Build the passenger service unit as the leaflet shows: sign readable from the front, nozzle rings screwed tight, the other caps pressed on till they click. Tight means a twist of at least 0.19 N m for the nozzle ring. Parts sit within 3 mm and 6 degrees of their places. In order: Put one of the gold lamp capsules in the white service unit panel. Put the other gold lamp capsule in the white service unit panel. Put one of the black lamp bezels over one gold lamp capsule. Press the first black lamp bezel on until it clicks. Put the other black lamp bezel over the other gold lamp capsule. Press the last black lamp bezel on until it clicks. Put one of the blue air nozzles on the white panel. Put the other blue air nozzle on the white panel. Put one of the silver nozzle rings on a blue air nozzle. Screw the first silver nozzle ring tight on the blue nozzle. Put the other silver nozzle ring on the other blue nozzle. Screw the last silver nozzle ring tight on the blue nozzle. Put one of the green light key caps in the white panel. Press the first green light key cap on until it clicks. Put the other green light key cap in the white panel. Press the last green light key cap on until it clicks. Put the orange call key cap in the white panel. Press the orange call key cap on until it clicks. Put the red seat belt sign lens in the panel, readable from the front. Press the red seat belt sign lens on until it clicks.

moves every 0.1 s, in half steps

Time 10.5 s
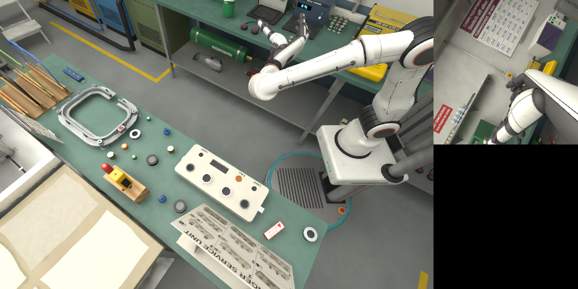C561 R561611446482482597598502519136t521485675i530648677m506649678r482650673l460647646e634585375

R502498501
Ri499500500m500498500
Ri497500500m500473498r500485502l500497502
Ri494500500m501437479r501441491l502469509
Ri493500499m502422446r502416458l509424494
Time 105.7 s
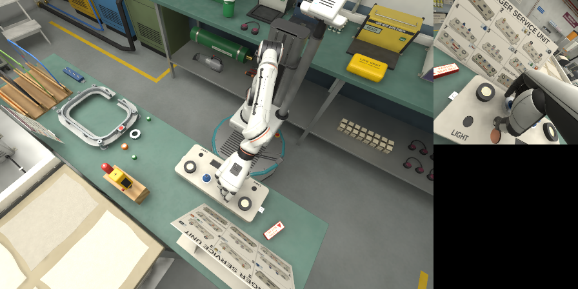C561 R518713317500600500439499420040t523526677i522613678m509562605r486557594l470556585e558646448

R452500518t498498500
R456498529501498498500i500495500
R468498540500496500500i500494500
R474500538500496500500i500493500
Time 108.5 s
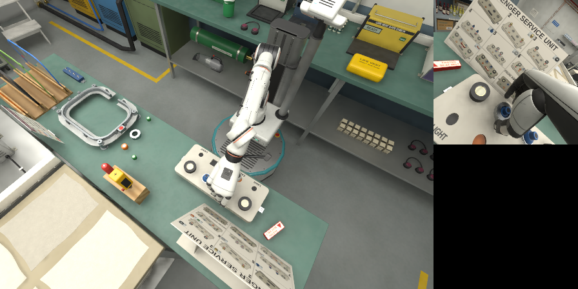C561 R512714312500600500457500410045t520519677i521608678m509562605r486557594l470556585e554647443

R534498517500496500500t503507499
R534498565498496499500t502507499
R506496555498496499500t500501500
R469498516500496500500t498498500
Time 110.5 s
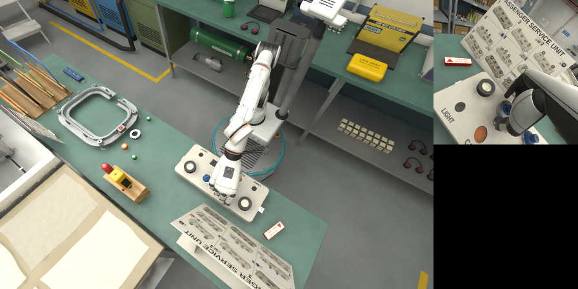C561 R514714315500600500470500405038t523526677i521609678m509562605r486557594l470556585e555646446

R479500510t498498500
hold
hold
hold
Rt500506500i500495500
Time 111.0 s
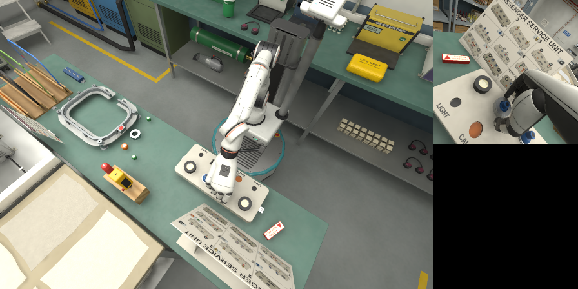C561 R511715317500600500471500404040t522524676i521609678m509562605r486557594l470556585e554646446

hold
Ri500495500
Rt500504500i500495500
Rt500499500i500495500
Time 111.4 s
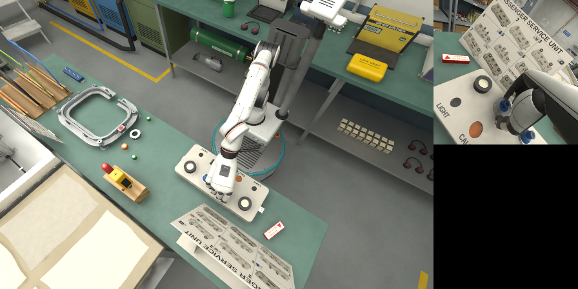C561 R511715317500600500471500404031t522530677i521603678m509562605r486557594l470556585e554646446

Rt500502500i500497500
Rt500510498i501491498m500500497r500500497l500500497
Rt501517497i502485497m500499495r500500496l501500496
R499498502500506500500t501519496i502483496r500500496l501501496
R499496502500518500500t501519496i502482496m500500495r500500496l501501496
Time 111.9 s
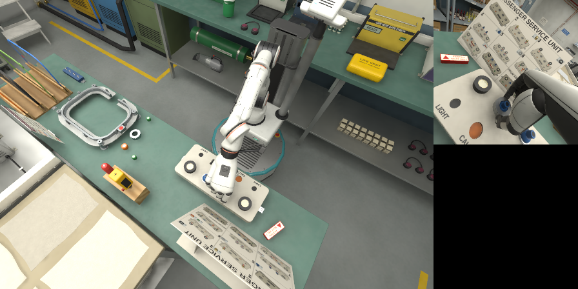C561 R511715317500600500467500406029t521531676i522601678m509561600r486557590l470556581e554646446

R501496503498528499500m500500495r500500496l501501496
R501496503498532499500r500500496
R499496502500532500500m500500496r499501496l500501497
R499496502501530503500t504519496m500500496r499501496l500501497
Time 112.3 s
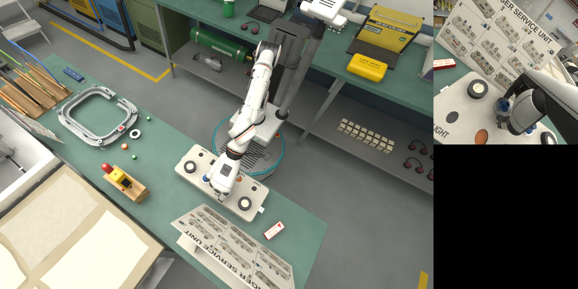C561 R511715317501600500446500416028t519532676i522601678m509561595r486557585l470557576e555646446

R500496504501532503500
R500496504500532500500m500501496r500501497l500501497
R498496504500532500500
R498496504500532500500t506518496m500502498r500502498l500501498
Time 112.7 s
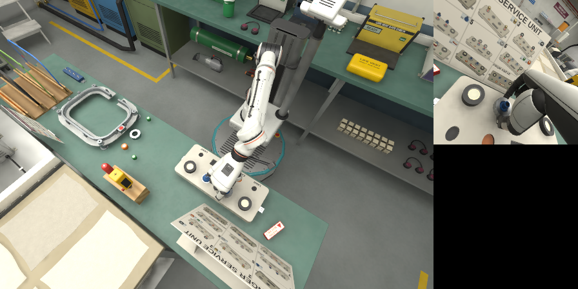C561 R511715317500600500430500429029t518532676i522601678m509562591r486558581l469559573e556646445

R500496504502528501500
R501496503502520501500
R501496503500514500500t508518497m500501499r499502499
R501496503500512500500
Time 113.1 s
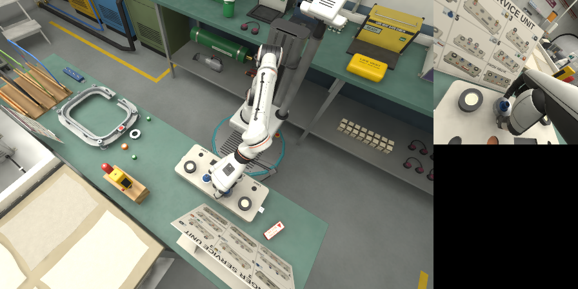C561 R510715317500600499419499441030t518532676i522601678m509564589r486560580l469559572e557647442

R501498503502510501500
R501498503500496500500
R498498504498494499500t509519496r500501499
hold
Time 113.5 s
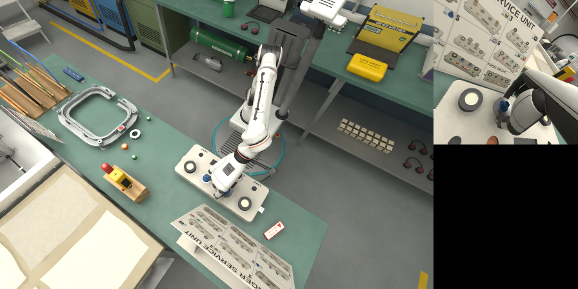C561 R510715317500600499420499440030t520532676i522601678m509564589r486561580l469559572e557647443

hold
R501498503
Rt505511498i500490498
Rt500501500i500499500
Rt500499500i500501500
Rt500498500i500501500
Rt501498500i500501500
Rt501497500i500502500
Rt501492500i500508500m500499505r500499502l500499502
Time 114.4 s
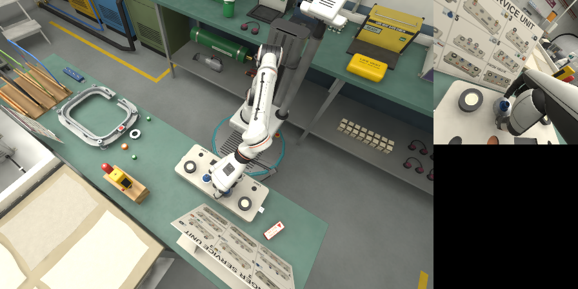C561 R511715317500600499419499441034t520529676i522604678m509564589r486561579l469559572e557647443

Rt501489500i500513500m500499508r500500505l501497508
Ri499509500m500499508r500498506l500499506
Rt501495500m500500509r500497510l501499504
Rm500499508l501498504
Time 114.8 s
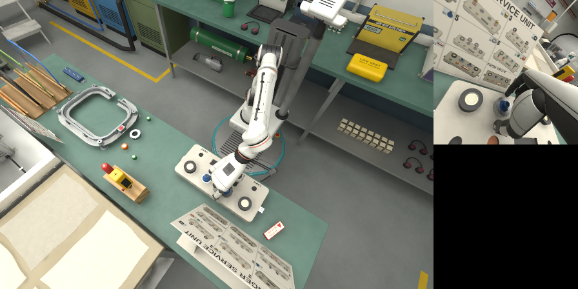C561 R511715317500600499419499441049t520519676i522615678m509563597r486560585l469557578e557647443

Rm500499507r500498506l501498504
R499492502r500500503l501498504
R499482502r500500502l501500503
R494468508
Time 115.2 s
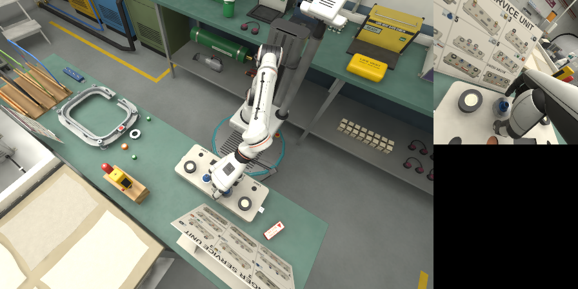C561 R510713317500600499419499441050t521518676i521615678m509562605r486557593l470555583e557647443

R483458516
R460456529
R433470547
R418484559500498500500
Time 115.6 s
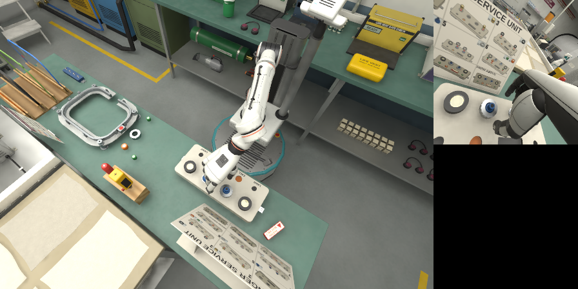C561 R502705323500600499419499441050t521518676i521615678m509562605r486557594l470555584e556646446

R414494564
R414498564
R412500563
R412500563
